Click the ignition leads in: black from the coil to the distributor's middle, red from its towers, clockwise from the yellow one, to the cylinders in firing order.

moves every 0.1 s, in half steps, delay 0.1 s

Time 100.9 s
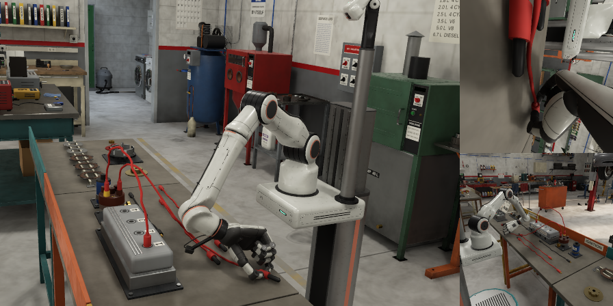C515 R543686575563559450559505581006t524544654i528580657m509561597r486557586l470557578e530567635

R497474505t502515495m500500496r500501496l500501497
R489448512501498504500t502514495m500500496r500501496l500501497
R474426525504490517500t502509497i499489494m500500496r500501496l500501497
R456418537507484530500m500501497l500501497
R442420549509478542500t502511496i500487493r499502498l500501498
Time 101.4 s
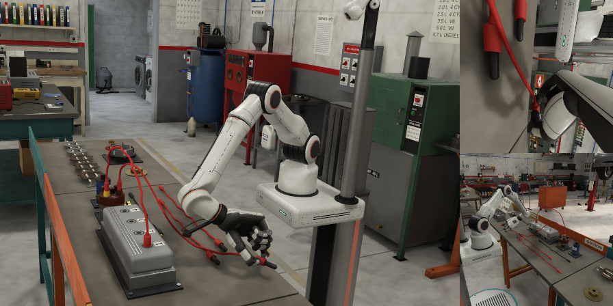C515 R536673580558568455553510584007t524543654i526580657m509562591r486559581l469559573e535555642

R432428555510474549500t502513495i503486492m500502498
R426434558513472552500t502515495i503485492r499502499
R424436556513472552500t502516494i503484491
R429440552513468549500
R434444546514466548500
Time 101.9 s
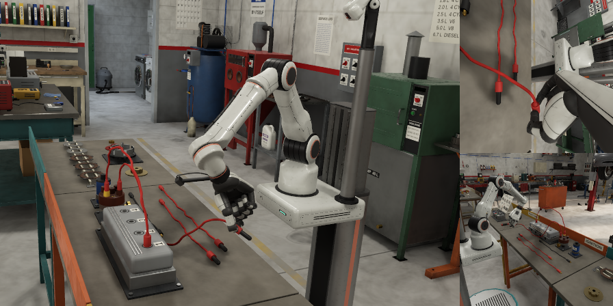C515 R515657596530592473522521595007t524543654i526580657m509564589r485561580l469559572e547539654

R435446534515464545500
R437444527515460545500
R437440519513460544500
R437438512512462545500
R431438506510462546500
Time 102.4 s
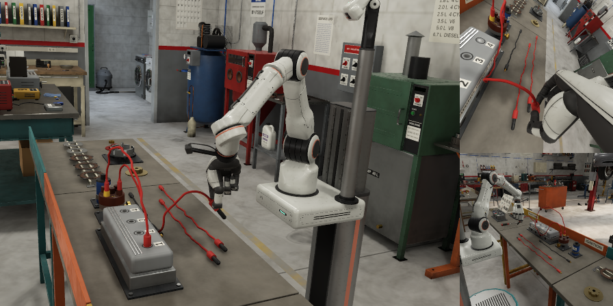C515 R496642603498599488480511597007t524543654i526580657m509564589r485561580l469559572e557533661

R421444496506464547500
R406456488500468547500
R395472479492474543500
R389488471488478536500
R391500467486482530500
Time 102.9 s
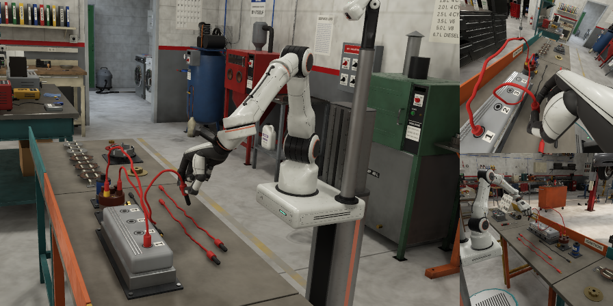C515 R468632597465592480452501588007t524543654i526580657m509564589r485561580l469559572e559531664

R394508464485484526500
R401514466487486524500
R413524469488488520500
R435536476490492513500
R463546487494496508500
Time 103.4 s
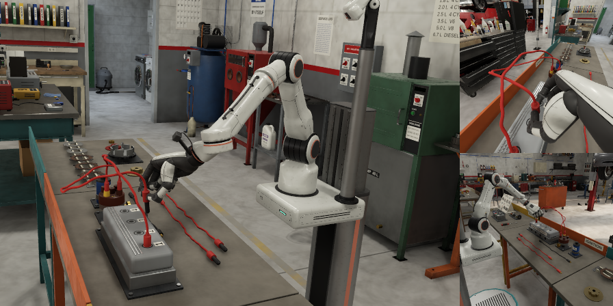C515 R443638587454582467442500581007t524543654i526580657m509564589r485561580l469559572e549537657

R486548496497498505500
R498536501
R501524502
R503512503498500501500t502515495i503485492
Rt501510497i502489495r500501499
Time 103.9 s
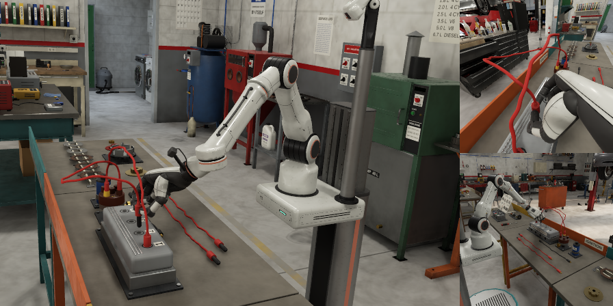C515 R441647586452581465441500581007t524543654i526580657m509564589r485561580l469559572e546540653

Rt501507498i502492496
hold
hold
hold
hold
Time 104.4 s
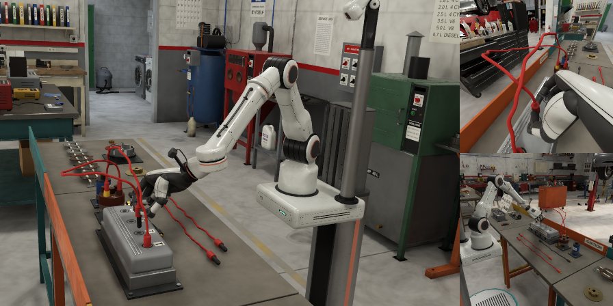C515 R441647586452581465441500581008t524543655i526580658m509564589r486561579l469559572e546540653

R505498503
R508500504
R510502502
R508502504
R505510503
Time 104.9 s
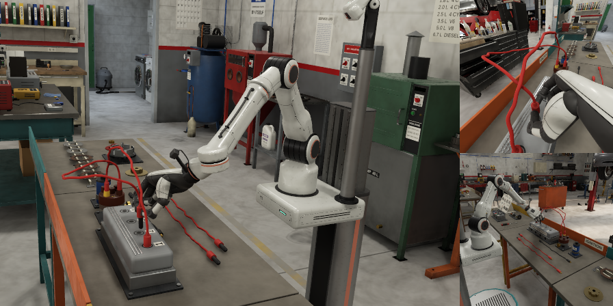C515 R443648586452581465441500581008t524543655i527580658m509564589r486561579l469559572e547540653

R503518503
R503520503
R503514503
R503508503
R501512504t501509497i501491495
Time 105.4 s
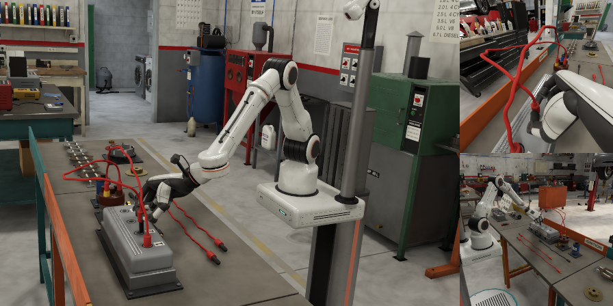C515 R443651586452580465441500581008t524543654i527580657m509564589r486561579l469559572e546541652

Rt501511496i501489495
R500512503502500499500t501512496i501488494
R496512501508500491500t501514496i502487494
R492512499511500483500t501515495i503485493
R493512498510500487500t501516494i503485492
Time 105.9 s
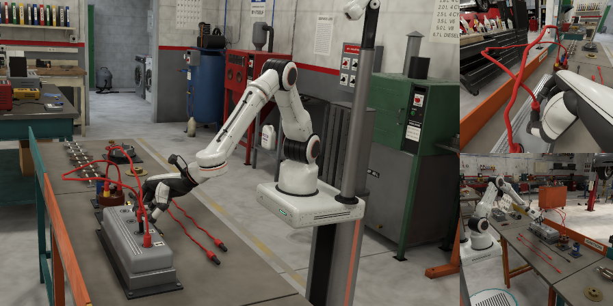C515 R442652586457584468441500581008t525543654i526580657m509564589r486561579l469559572e544542651

R498512501503500495500
Rt501516495
hold
hold
R504502505497500505500
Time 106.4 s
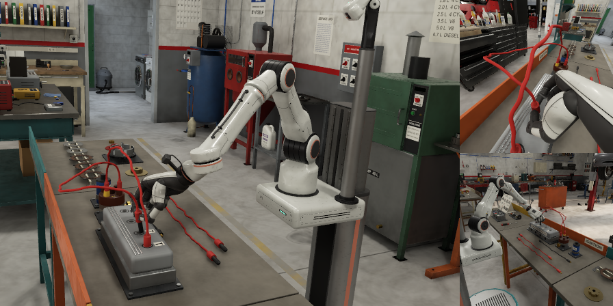C515 R441652586459586469441501581008t525543654i526580656m509564589r486561579l469559572e544543651

R505492506493500511500
R504486505492500512500
R503482503492500509500t501514495i503486493
R503486503t501509497i502490495
Rt500507497i501492496
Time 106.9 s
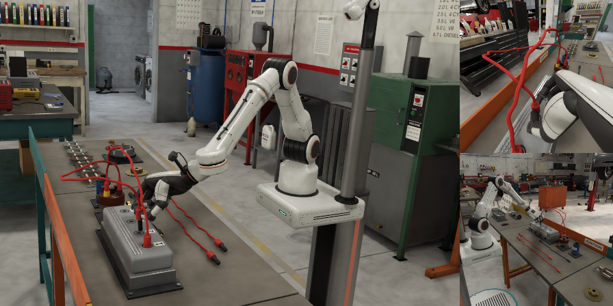C515 R442649586453581464441501581007t524543654i526580657m509564589r486561579l469559572e546541653

hold
hold
hold
hold
R497498505
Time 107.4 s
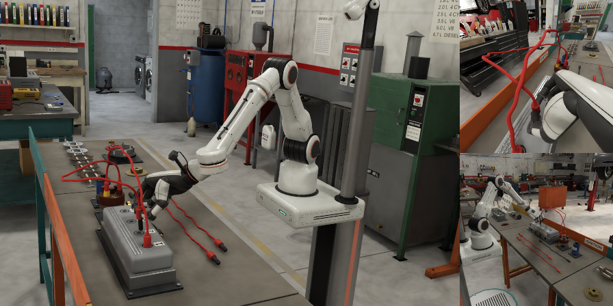C515 R442649586453581465441501581008t524543654i526580657m509564589r486561579l469559572e546541653

R492500506
R491502505
R494502505
R498502504
R500504503
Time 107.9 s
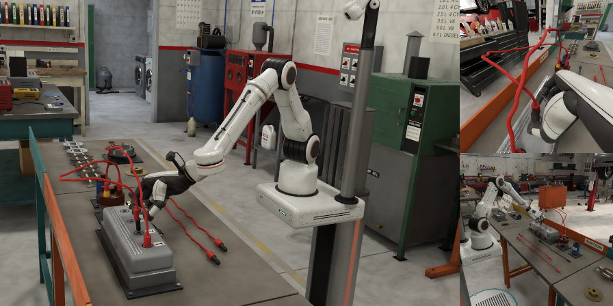C515 R440650587453581465441501581008t524543654i526580657m509564589r486561579l469559572e545541653

R501508502
R501510502
R503510503
R501510504t502508498i502491496
Rt501510497i502490495
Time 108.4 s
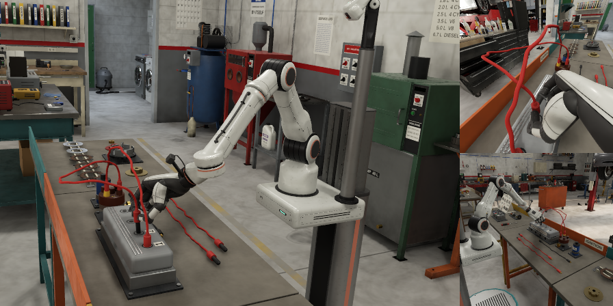C515 R440652586453581464441501581008t525542654i526580657m509564589r486561579l469559572e544542652

R501506504500500503500t501512496i502489494
R507506502496500508500t500513496i502487494
R511506501493500511500t501515495i503486493
R510504502t501516494i503485492
Rt501512496i502488494
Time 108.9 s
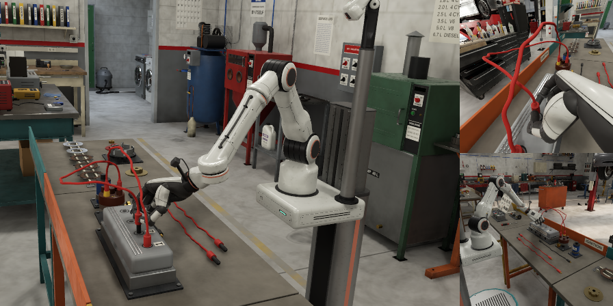C515 R441654586448577462441500581007t524543654i526579657m509564589r486561579l469559572e545542651

Rt501507498i501492496
hold
hold
R500504503t501508497
R500510503
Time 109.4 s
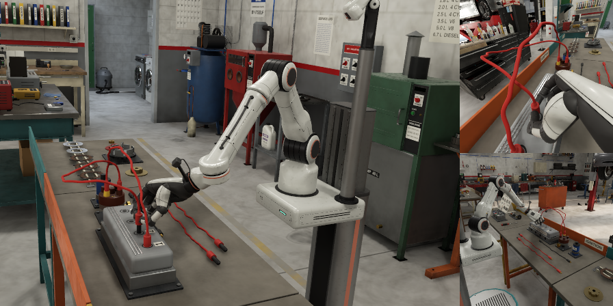C515 R441654586448577462441500581008t524542655i526579658m509564589r486561579l469559572e545542651

R501514504
R503514503
R503512503t501509497i501491495
Rt501511497i502490495
Rt501513496i502488494
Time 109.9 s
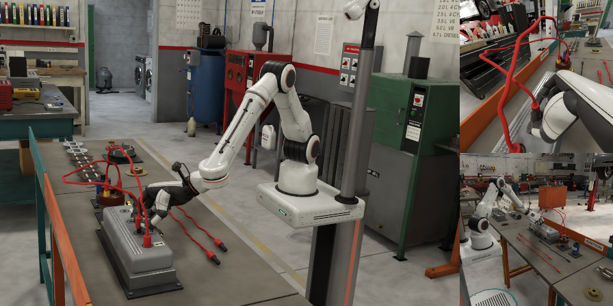C515 R441657586448577462441500581008t524542654i526579657m509564589r486561579l469559572e544544650

Rt502514495i503487493
Rt502515494i503485492
R503502503t502521491i504480488m500500501r500500501
R501506504t504529486i505473481
R500512503t504530486
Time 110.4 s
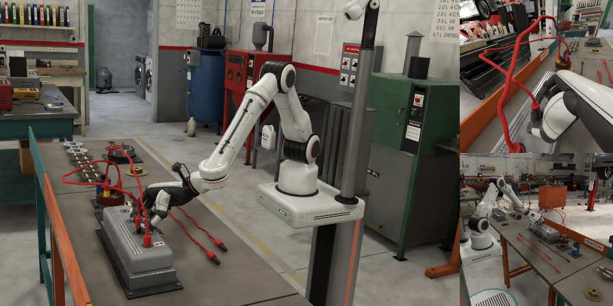C515 R441657586448577462441500581007t524543654i526579657m509564590r486561580l469559572e544544650

R503518503t504531486i506471481r500500499
R503522503m500500499
R503526503500500500500t504531485i506472481
R501532502
R501536502
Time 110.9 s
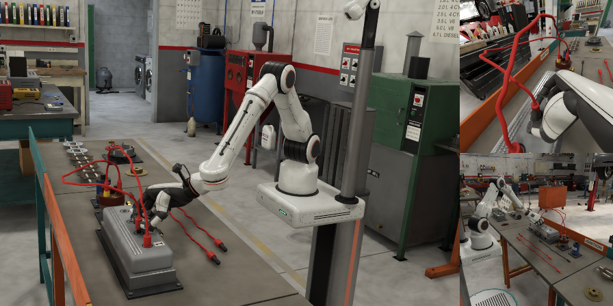C515 R441659586448576462441500581007t525543654i526579657m509564589r486561579l469559572e543545648

R501528502
R501524502
R501524502
R501530502
R501534502
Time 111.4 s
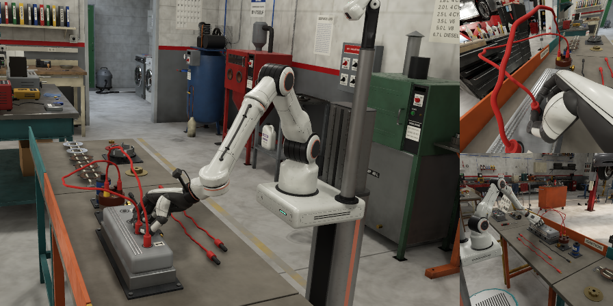C515 R441661586447576461441500581007t525543654i526579657m509564589r486561579l469559572e542546647

R501540502
R501542502
hold
R500542503
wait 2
R498504501502500499500
R501506502
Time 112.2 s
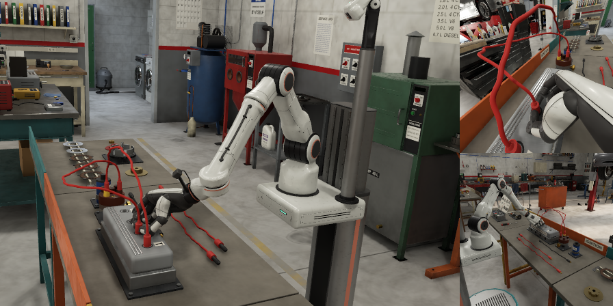C515 R441662586448576461441500580008t525543654i527579656m509564589r486561579l469559572e543546648

R501502502
R500496503498500501500
R500494503
hold
hold
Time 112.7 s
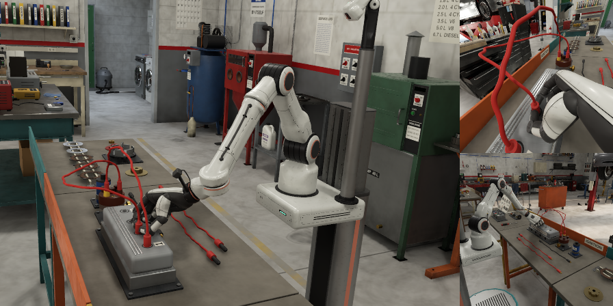C515 R441661586447576462441500581007t524543655i526580657m509564589r486561579l469559572e543545648

R500496503t502516493i503484491
R501498502t501500500i500499500
Rt500499500i500501500
R503494503t500498500i500502500
R505476506t500498500i500502500
R509452514502498499500t500498499i500502499
R511430535506494495500t500493500i499511499m500499506r500498505l501498504
R509424560511486488500t500495500i499511499m500499508l500498504
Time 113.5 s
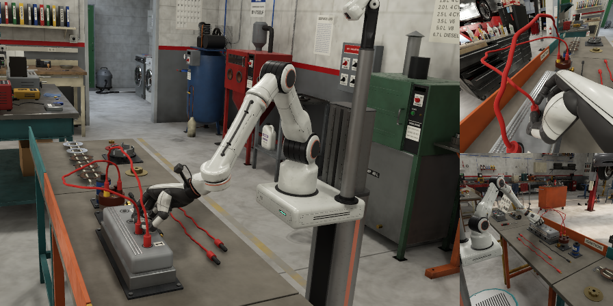C515 R443654588448577462440499580013t524540655i526583657m509564589r486561580l469559572e547540654

R504432588516476481500t500499500m500499508r500496506l501497508
R501446609520468480500t500503500m500500509r500498507l500499505
R500460621523464481500t500504500m500500508r500499506l501499503
R500470623524462482500m500500506r500501505l501500502
R497480620522460486500r500500503l501500502
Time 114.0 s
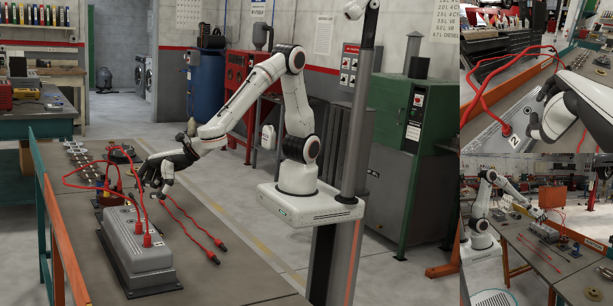C515 R444640614471589465420498561018t524539655i525594657m509562603r486557590l469556580e558527679

R491488620522460489500r500500503l500500502
R486496614523464493500m500500501l500500503
R481502608524466498500
R479506602524468501500
R478508597523470502500
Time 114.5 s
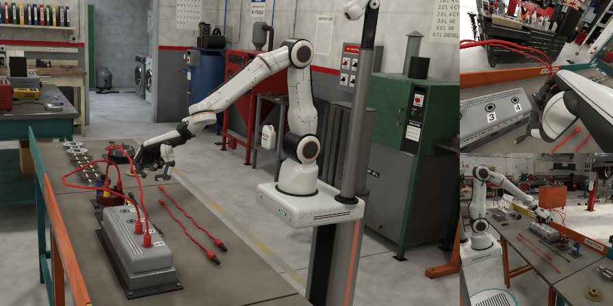C515 R441639645488597477404495528017t524540655i525594657m509562605r486557594l469556584e563525689

R479508593521472503500
R481510589521474506500
R483512585522476508500
R483516580522478508500
R485518575522480508500
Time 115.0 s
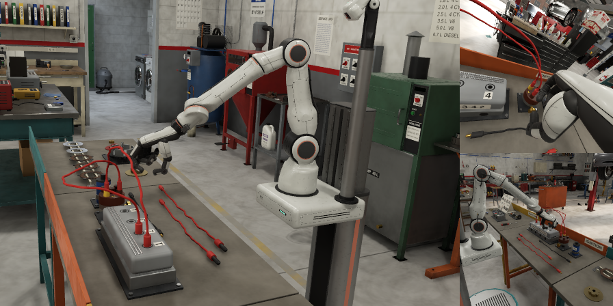C515 R434642670487599494401487501017t524540655i525594657m509562605r486557594l469556584e560525692

R489516567522482508500
R492508549516486507500
R493504532511492504500
R497502521507496502500
R497502518507496502500
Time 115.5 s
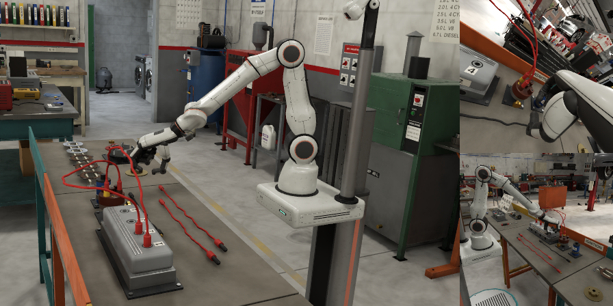C515 R431646684482598506402483486017t524540655i525594657m509562605r486557594l469556584e557526694

R497502521507496502500
R496502519508496504500
R497504518508496504500
R497504518508498504500
R497504518508498504500
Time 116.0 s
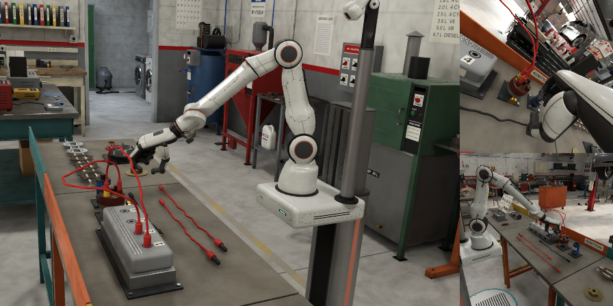C515 R430648689480597512404482480017t524540655i525594657m509562605r486557594l469556584e555526695

R494506521510496505500
R489514533518494506500
R485520544525494508500
R480522551528492508500
R474526559535490507500
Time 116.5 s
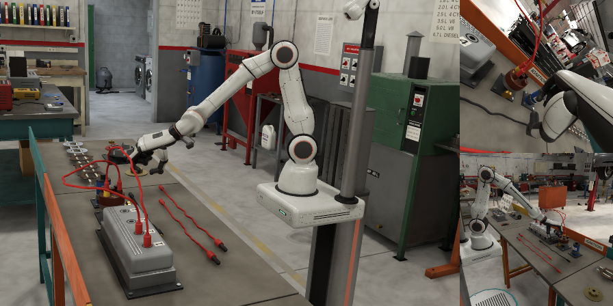C515 R426651697474594524406481473017t524540655i525594657m509562605r486557594l469556584e550528695

R467530560539492506500
R464532557542492506500
R458540559549492506500
R455546559555494503500
R462552551553496497500
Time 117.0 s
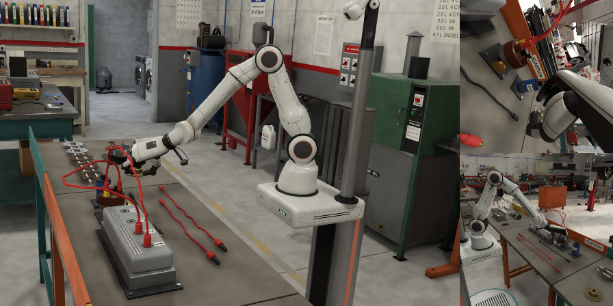C515 R415660716467576556409491459017t524540655i525594657m509562605r486557594l469556584e533536696

R472552542544498497500
R483552530530500498500
R489550517517498499500
R495542510
R498528504
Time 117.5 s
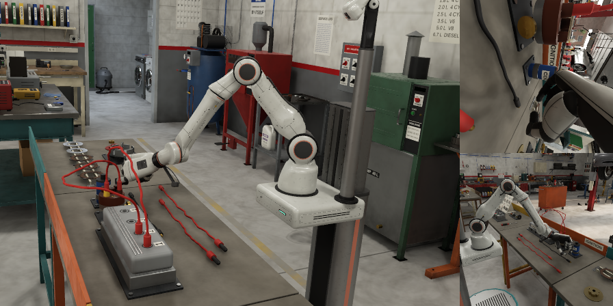C515 R409674726469558575410506458017t524540655i525594657m509562605r486557594l469556584e518547695

R501512502
hold
hold
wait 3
R503498497
hold
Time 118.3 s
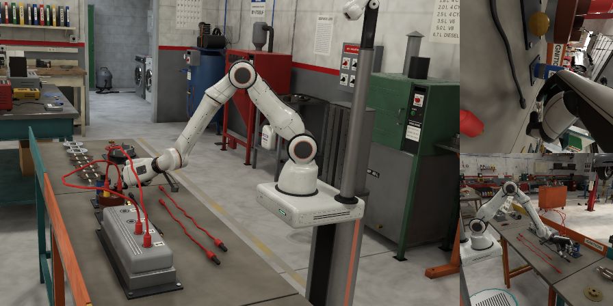C515 R409676727468557575410506457017t524540655i525594657m509562605r486557594l469556584e516548695

hold
Rt500499500
R500506503i500501500
R498512504501500502500
R498518504
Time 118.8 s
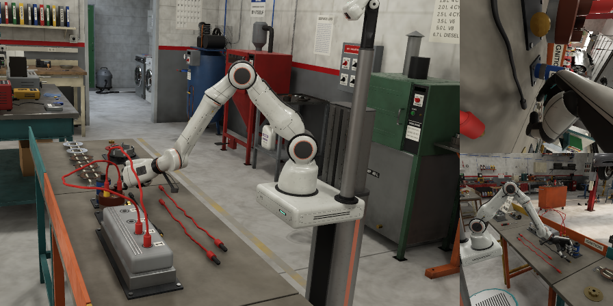C515 R408678727468557576410506457018t524539655i525594657m509562605r486557594l469556584e515549695

R497518503
R498526504
R498528507
R499526508
R501520504
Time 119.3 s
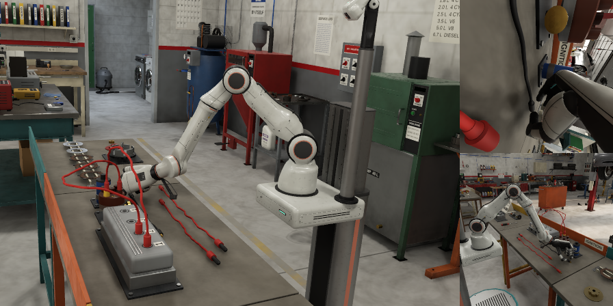C515 R407685728468557576410506457018t524539655i525595657m509562605r486557594l469556584e510554696

R501510502
hold
Ri499500500
hold
Rt500503500i500497500
R503500500t500505500i500495500
hold
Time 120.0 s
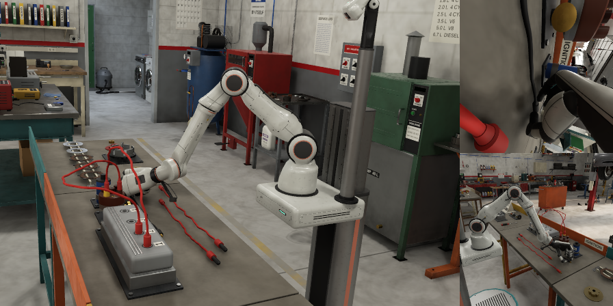C515 R407687728467557576410505457015t524541655i524592656m509562605r486557594l469556584e510555696

Rt500503500i500495500
Ri501495500
Rt500502500i501495500
Rt500502500i501495500
Rt500503500i500495500
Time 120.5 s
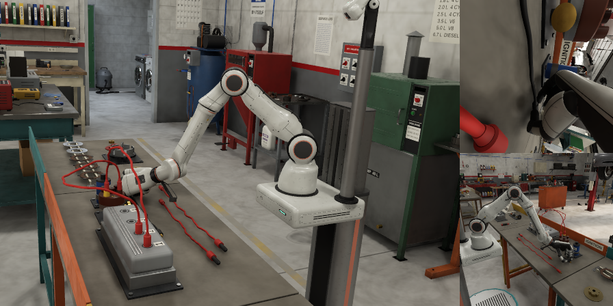C515 R407687728467557576410505457008t524545655i525586657m509562605r486557594l469556584e510555696

Rt500504500i500495500
Rt500504500i500495500
Rt500499500i501495500
Rt500499499i500499499
Rt501505497i501494496m500500498r500500498l501500499
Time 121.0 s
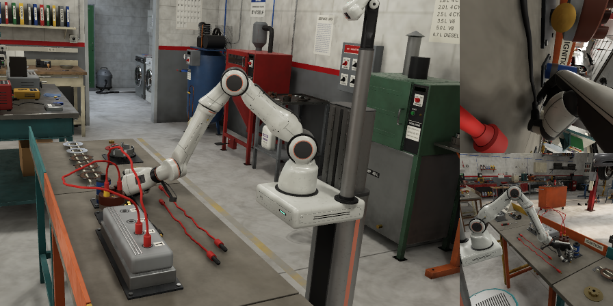C515 R407686728467557576410505457004t524547655i526582657m509562605r486557594l469556584e510555696

Rt502512495i502490494m500499495r500500496l501501496
Rt502515494i503487493r500500496
Rm500500495r500500496l501501496
Rt502514494i502486493m500500495r500500496l501501497
Rr500500496l500501497
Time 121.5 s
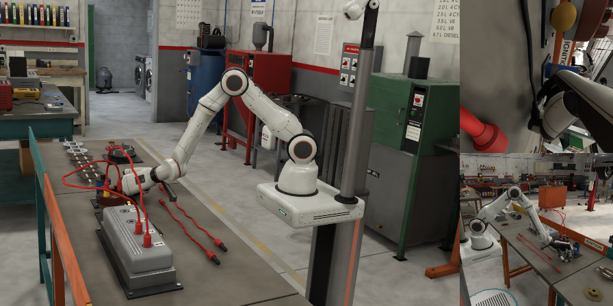C515 R407687728467557576410505457001t524549654i526581656m509562598r486557588l470557579e510555696

Rm500500496r500501496l500500497
Rm500500496r500501496l500501497
hold
R503498500m500501496r499501496l500501497
R503478497
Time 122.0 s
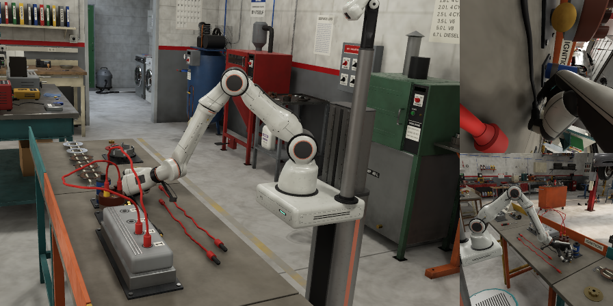C515 R407687728468557576410505457001t524549654i526581656m510562592r486558582l470559575e510555696

R505454493497498503500t502512495i502488494m500501497r499502498l500501497
R503436485490490506500t502510495i502490495m500502498r500502499
R502434477482482510500t501506497i501494497m500502498r500502499
R508446472477476509500t501507497i501493497r500502499
R514464470474476506500t502509496i502491496
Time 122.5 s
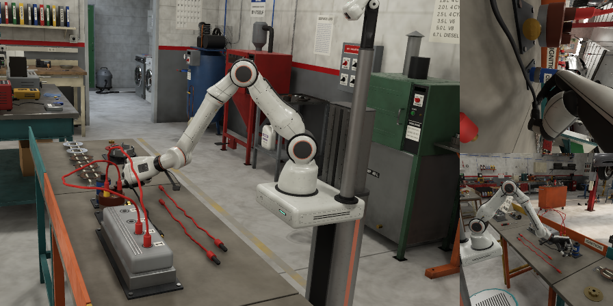C515 R407673723455563564416494447003t524549654i526581656m509565588r486561580l469560572e520544699

R521474469471476503500t502511495i502489495
R525478468469476500500t502513495i503488494
R527480470469476497500t502514494i503487493m500499501
R521478469468476496500
R515474469465478496500t502515493i501485492
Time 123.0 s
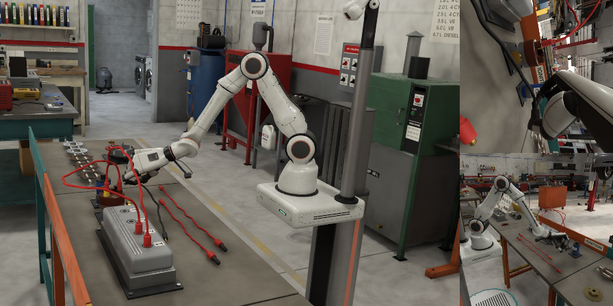C515 R412667712444576534429478433002t525549654i528581657m510564589r486561579l469560572e529539704

R510468468461478494500
R504462468459476492500
R500456469457474489500
R497452471454476486500
R495448473455476481500
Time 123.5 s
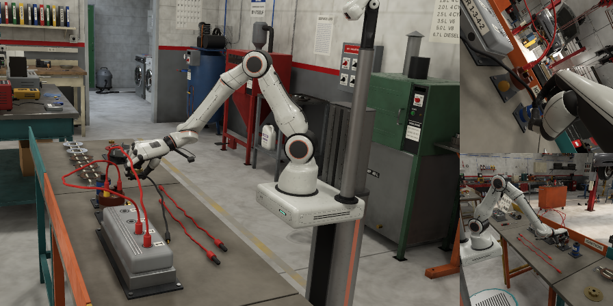C515 R413656701448585491441457431002t524549655i526581657m510564589r486561579l469560572e530539711

R498444473454476476500
R500438472456480469500
R500434469457484465500
R490428464459492461500
R479426457463498456500
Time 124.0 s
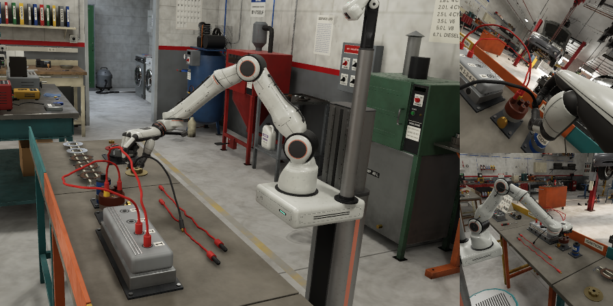C515 R413640690478585452437450441002t524549655i526581657m510564589r486561579l469560572e524544715

R465440456471504451500
R455462459482512447500
R454494458494516447500
R459520451503518448500
R469542445507516455500
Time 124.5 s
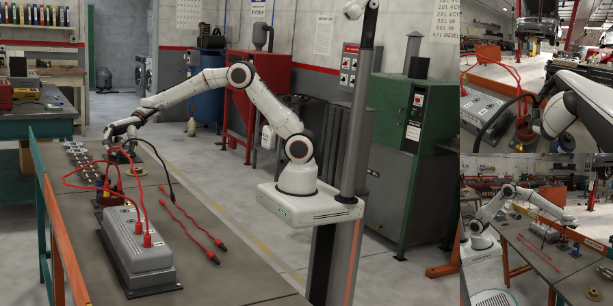C515 R404633678514580442414481453002t524549655i526581657m510564589r486561579l469560572e514552711

R481554443509514464500
R492558457508510478500
R499556477504504492500
R503546495
R503534500500502500500
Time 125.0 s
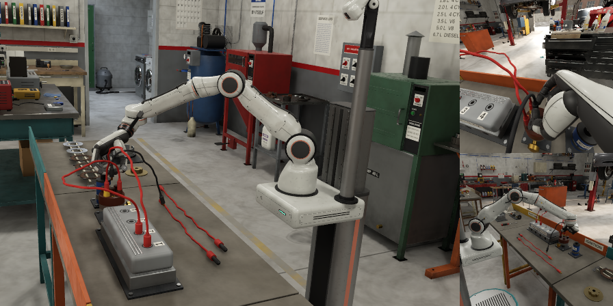C515 R402649669526578444409501458002t524549655i526581657m510564589r486561579l469560572e507559707

R503520500
hold
hold
Rt502513495i502488494m500500499
Rt502508497i502492497m500501499
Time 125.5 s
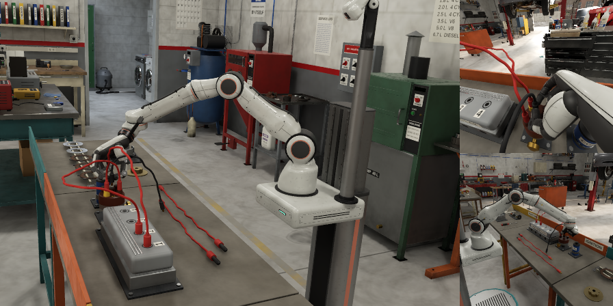C515 R402651669526578444409501459002t524549655i526581657m510564589r486561579l469560572e507560707

Rt502507497i501493497
hold
R503498500
R503502500
R503504500
